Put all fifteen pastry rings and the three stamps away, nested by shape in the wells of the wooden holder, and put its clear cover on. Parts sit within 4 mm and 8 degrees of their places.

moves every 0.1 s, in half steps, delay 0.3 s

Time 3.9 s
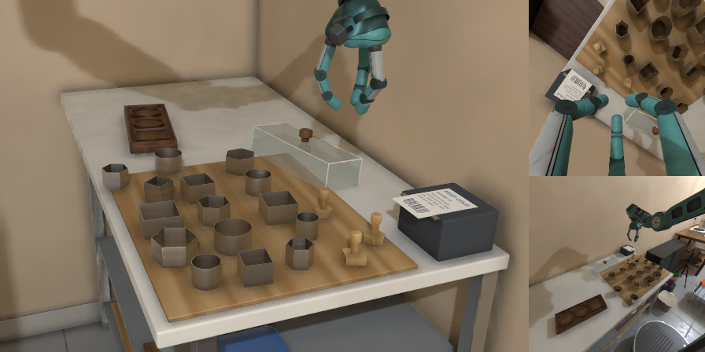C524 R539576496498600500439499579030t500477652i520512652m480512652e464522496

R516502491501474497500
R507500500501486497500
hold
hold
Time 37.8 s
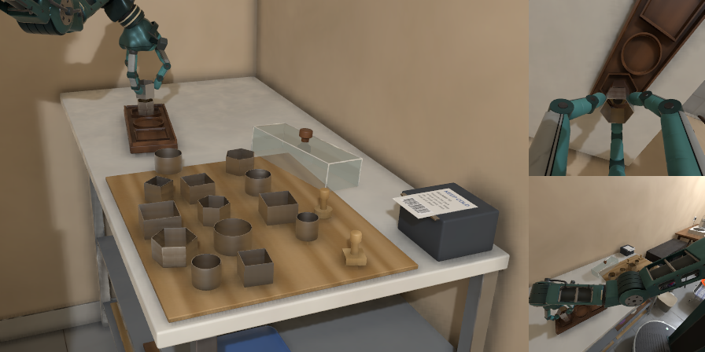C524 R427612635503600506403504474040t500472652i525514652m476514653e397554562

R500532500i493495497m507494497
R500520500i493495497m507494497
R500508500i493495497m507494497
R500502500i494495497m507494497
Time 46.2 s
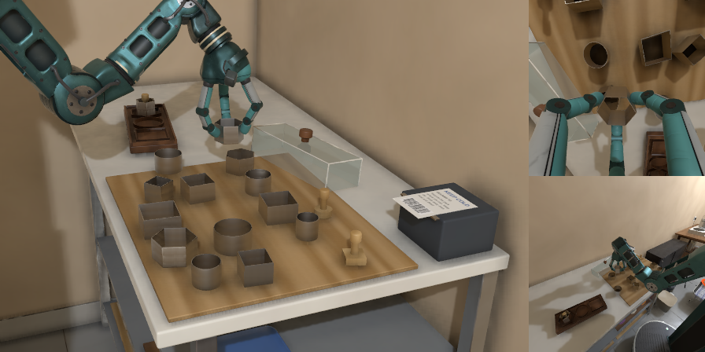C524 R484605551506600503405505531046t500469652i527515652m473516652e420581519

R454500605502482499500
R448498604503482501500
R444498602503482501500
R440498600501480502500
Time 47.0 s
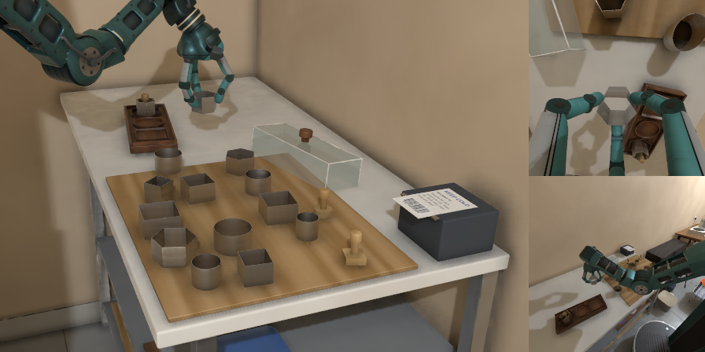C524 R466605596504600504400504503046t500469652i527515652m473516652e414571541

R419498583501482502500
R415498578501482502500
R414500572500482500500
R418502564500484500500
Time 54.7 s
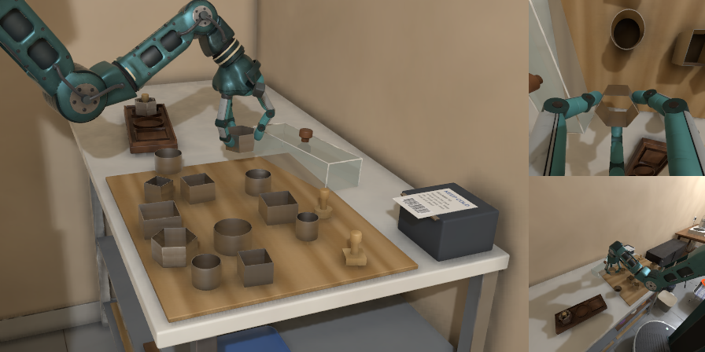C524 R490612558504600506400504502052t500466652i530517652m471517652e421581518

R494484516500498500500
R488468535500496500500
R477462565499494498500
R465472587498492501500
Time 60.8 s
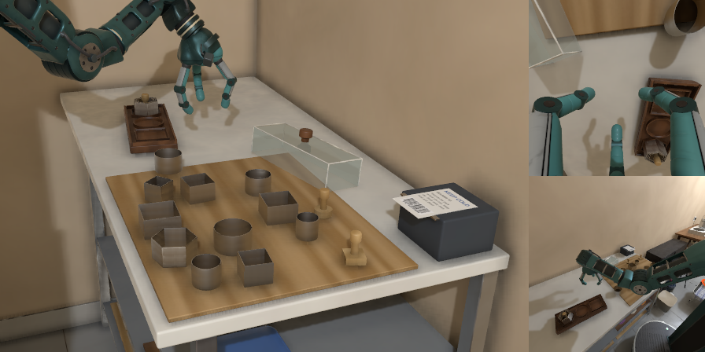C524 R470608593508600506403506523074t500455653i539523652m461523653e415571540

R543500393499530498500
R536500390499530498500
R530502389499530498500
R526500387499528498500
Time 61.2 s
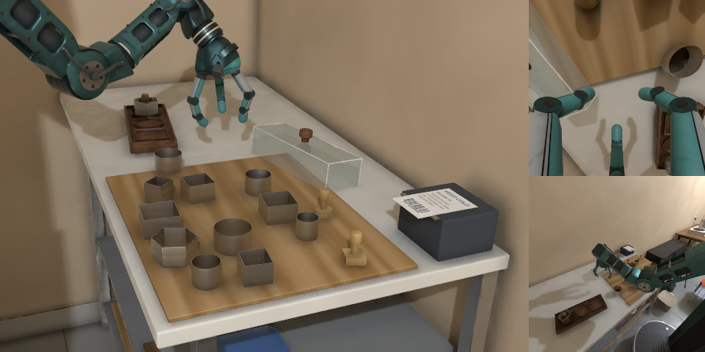C524 R481608572509599504410507542074t500455653i539523652m461523653e419576530

R519500387499530498500
R512500384500530500500
R507500383500530500500
R500500384499530498500
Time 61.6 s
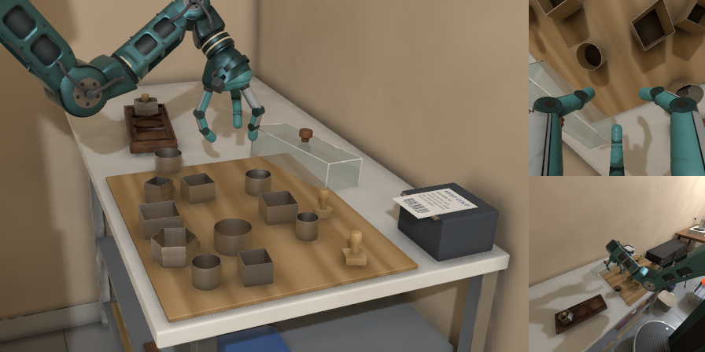C524 R488608549511599502421507560074t500455653i539523652m461523653e421580520

R494500385497532499500
R486500385497532499500
R480500387499532498500
R473500387499532498500
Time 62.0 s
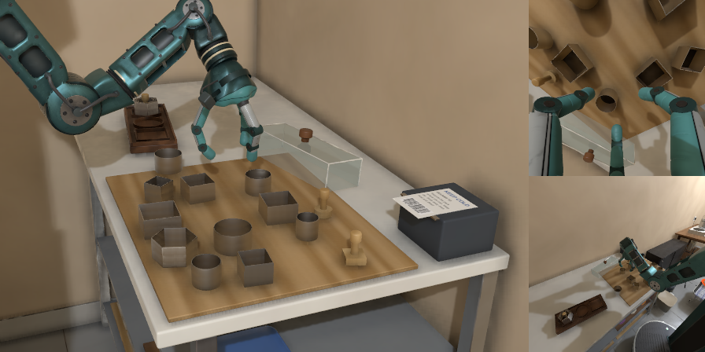C524 R489608524512599500436507576074t500455653i539523652m461523653e420584510

R467500389497532499500
R459500392497532499500
R452502395497532499500
R448514404499532498500
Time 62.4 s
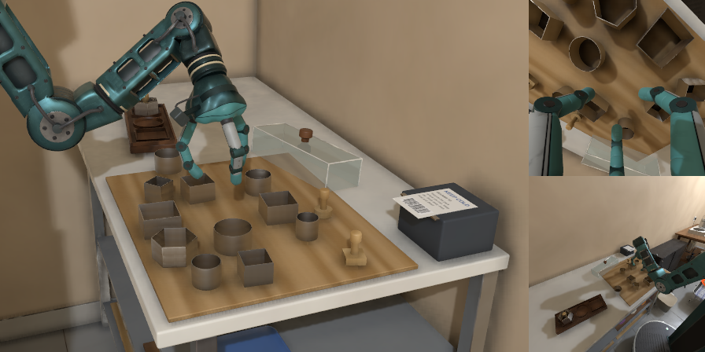C524 R485608500513599498455508589074t500455653i539523652m461523653e417588500

R450526418500528500500
R460536442498522501500
R474536467498514501500
R490526485497508499500
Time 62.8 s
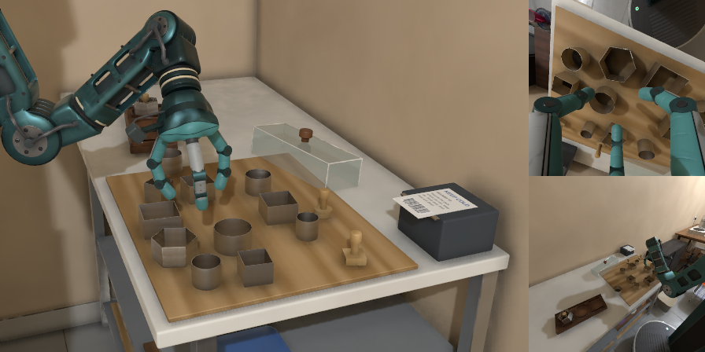C524 R476609479512599494477509597074t500455653i539523652m461523653e410591493

hold
R500502500
hold
hold
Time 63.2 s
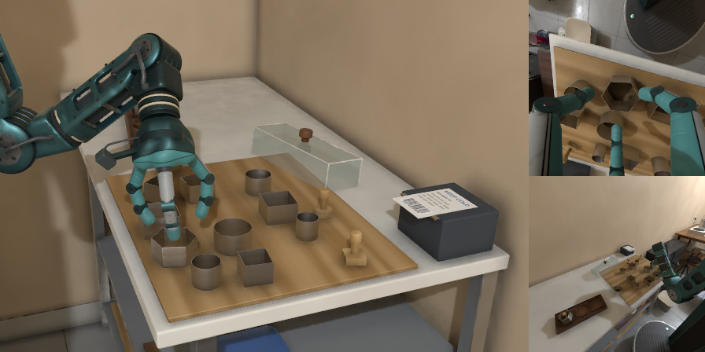C524 R470616470512599493488509599074t500455653i539523652m461523653e404593490

R498524504t500505500i496498500m504497500
R496546505501500502500
R495548503t500505500i496498500
R498534501t500505500i496498500m505497500
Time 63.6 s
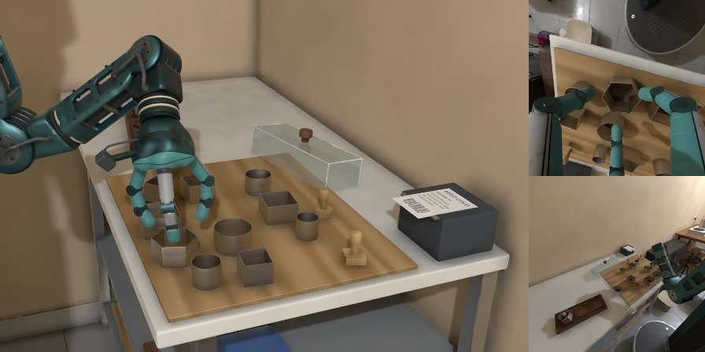C524 R470616470512599492488510599074t500455653i539523652m461523653e403593490

R500518500t500505500i496498500m505497500
R500506500t500505500i496498500m505497500
Rt500500499i496498500m500500499
Rt500503499i497498499m504498499
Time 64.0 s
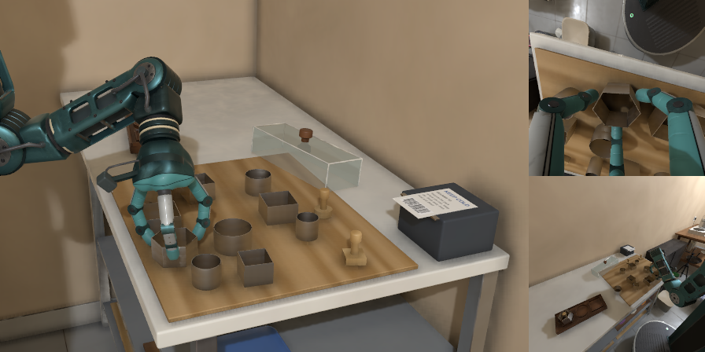C524 R469625470511599492488509599062t500461653i535520652m466520653e400594490

Rt500507498i493496498m509495497
Rt500508498i492495497m510494497
hold
R500498500m509495498
R500494500
R500480500
R500466500
R500454500
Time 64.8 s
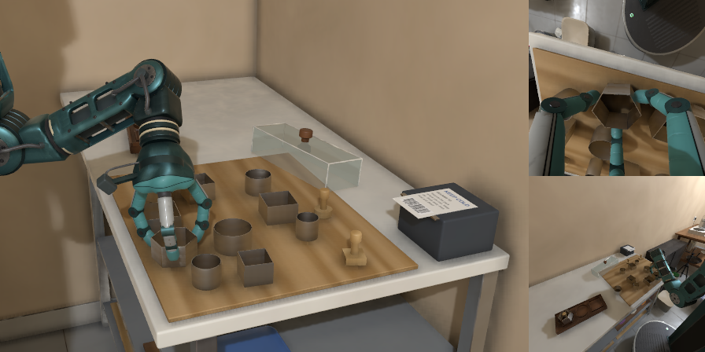C524 R469625470511599492488509599058t500463652i532519652m468519652e399594490

R500448500
R500452500
R500466500
R500482500
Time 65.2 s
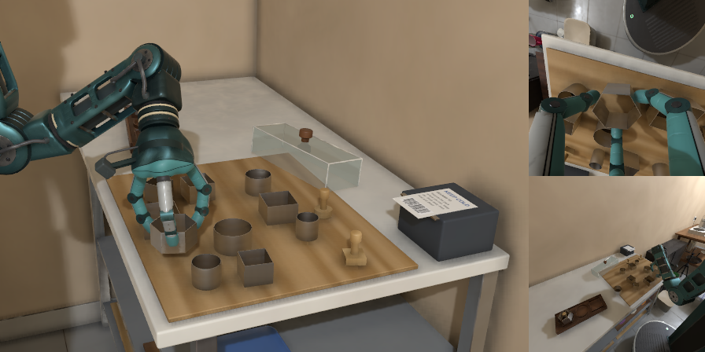C524 R469618470511599492488509599058t500463652i532519652m468519652e402593490

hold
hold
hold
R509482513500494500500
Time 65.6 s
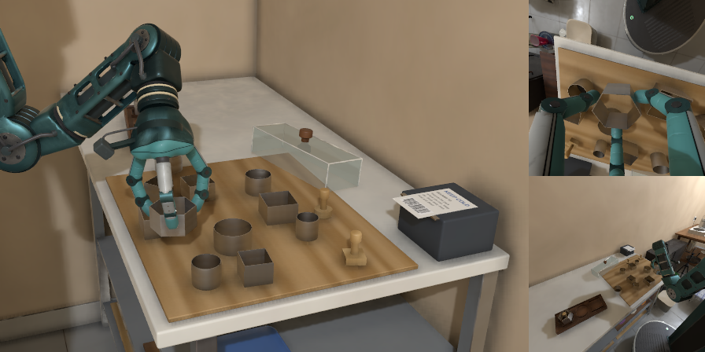C524 R469612470511599492488509599058t500463652i532519652m468519652e405592490

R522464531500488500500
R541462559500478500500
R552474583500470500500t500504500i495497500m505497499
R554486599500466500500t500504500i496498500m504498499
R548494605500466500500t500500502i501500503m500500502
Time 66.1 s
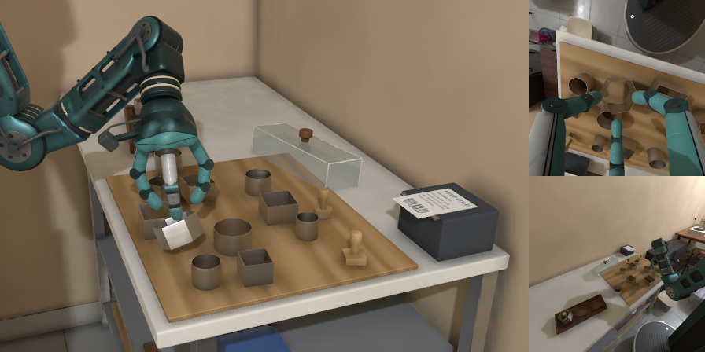C524 R471608473511599493484509598047t500468651i528516650m473515651e409591491

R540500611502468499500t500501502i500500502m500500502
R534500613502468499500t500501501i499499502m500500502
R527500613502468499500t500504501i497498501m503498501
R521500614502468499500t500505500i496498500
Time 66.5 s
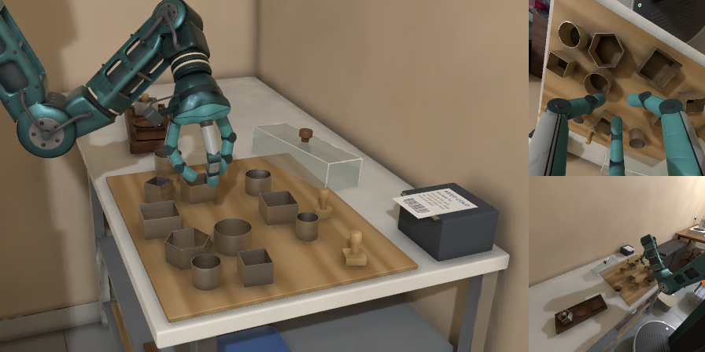C524 R482604492512599495463510592037t500472651i523513651m478513650e417588498

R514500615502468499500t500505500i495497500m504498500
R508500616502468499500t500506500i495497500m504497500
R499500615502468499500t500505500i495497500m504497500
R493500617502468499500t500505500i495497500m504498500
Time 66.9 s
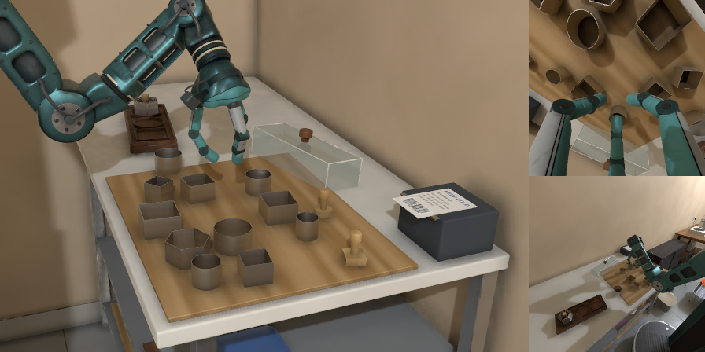C524 R488605516513599498443510581034t500474653i522513653m479512653e420585507

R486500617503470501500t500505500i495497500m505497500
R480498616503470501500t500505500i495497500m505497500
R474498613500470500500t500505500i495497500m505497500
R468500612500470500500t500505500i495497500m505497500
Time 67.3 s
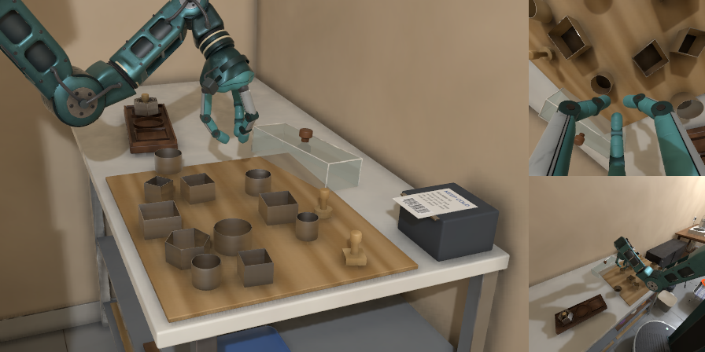C524 R488605540514599501426510566022t500481653i516509653m483510653e421582517

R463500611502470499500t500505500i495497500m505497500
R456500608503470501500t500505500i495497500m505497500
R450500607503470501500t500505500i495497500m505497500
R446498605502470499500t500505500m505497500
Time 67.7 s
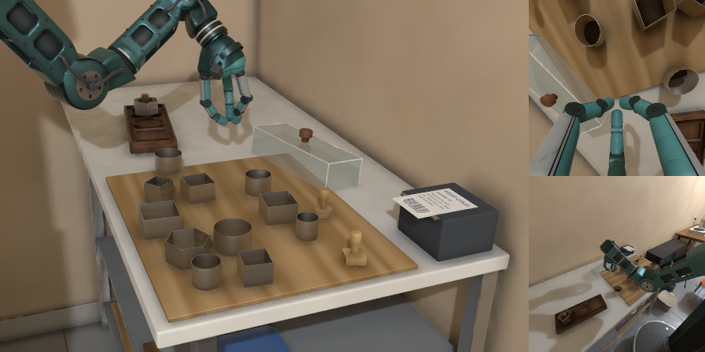C524 R483605564513599503413510549009t500487653i511506653m489507653e420577527

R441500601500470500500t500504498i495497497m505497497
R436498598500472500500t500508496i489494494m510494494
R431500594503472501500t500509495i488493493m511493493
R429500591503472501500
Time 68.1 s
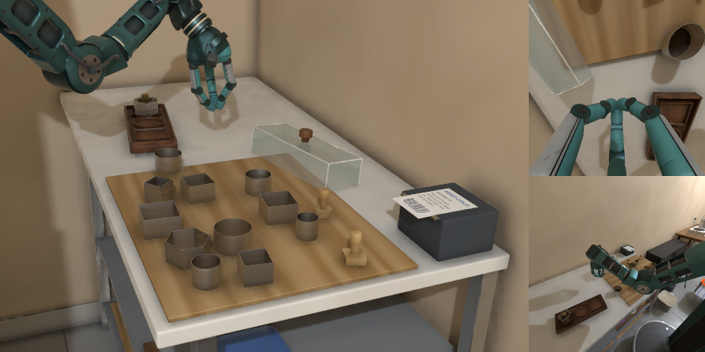C524 R473605587512599507405509529000t500492653i507504654m493504654e416573537

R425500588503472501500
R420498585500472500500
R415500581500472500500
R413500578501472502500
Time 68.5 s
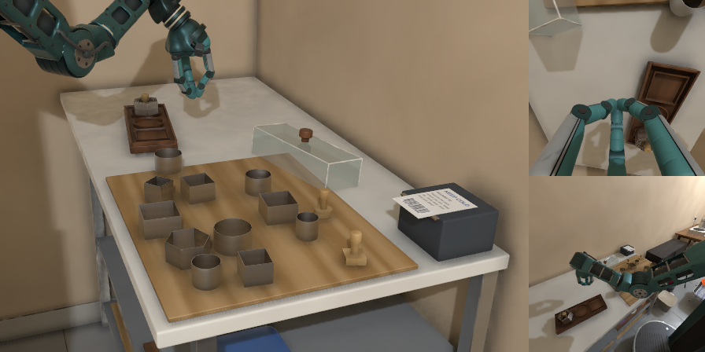C524 R460605607510599509401509509000t500493653i506504654m494504653e410569546

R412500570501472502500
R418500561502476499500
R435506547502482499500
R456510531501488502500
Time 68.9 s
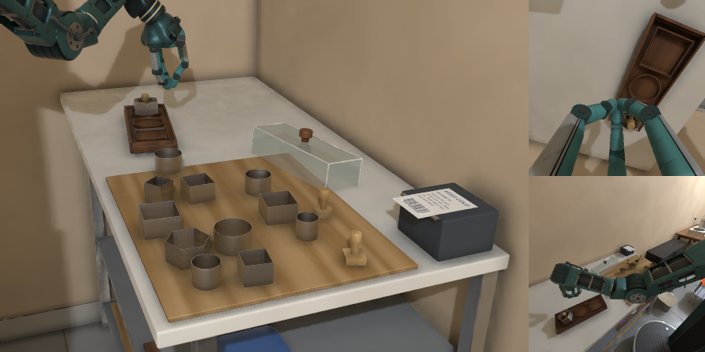C524 R442605624508599511401509489000t500493653i506504654m494504653e402563554

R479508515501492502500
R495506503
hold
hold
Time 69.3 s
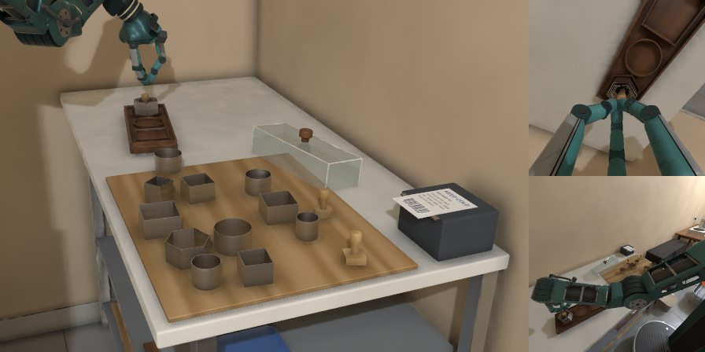C524 R428606634506599512404509475000t500493653i506504654m494504653e396559559

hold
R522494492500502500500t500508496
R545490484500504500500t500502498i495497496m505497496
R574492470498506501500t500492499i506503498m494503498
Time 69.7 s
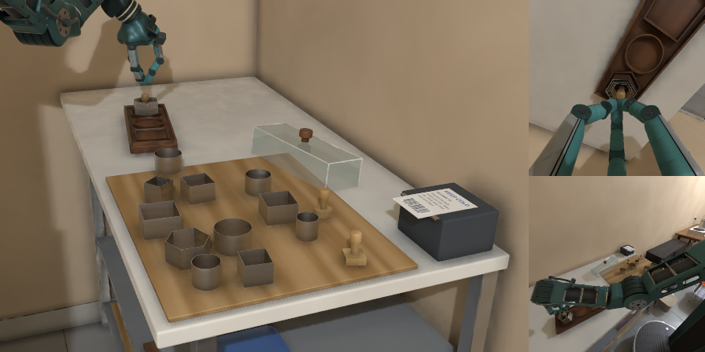C524 R428606635506599512404509474000t500493653i506504654m494504653e396559559

R590498462497506502500t500486500i513508499m487507499
R603500456498508501500t500486500i513508500m487507500
R601500452498508501500
R599498446498508501500
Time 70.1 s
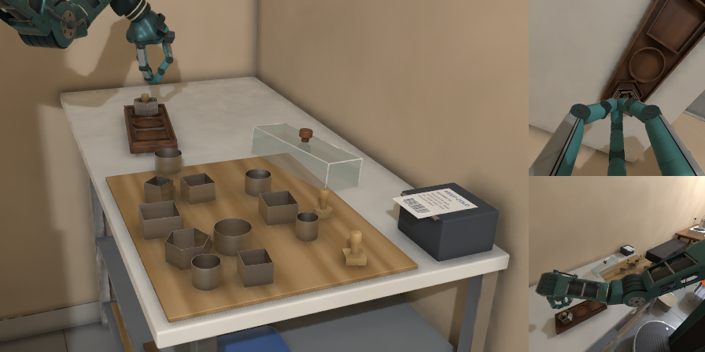C524 R436605632506599512403509476000t500491652i507504653m493504652e400560557

R597498443497508499500
R594500440497508499500
R592500436498508501500
R589500431498508501500
